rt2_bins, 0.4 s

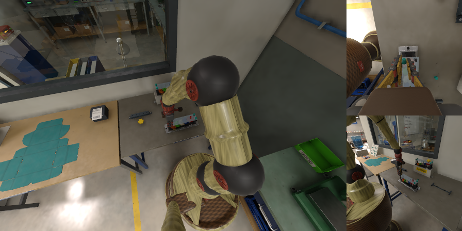R 453 67 109, -1 0 -100, 100 -3 -1, 13. Base. Camera 40 170 891, 51 -17 -84, -31 -95 0

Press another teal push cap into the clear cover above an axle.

0 129 128 131 127 128 128 208 128 128 128
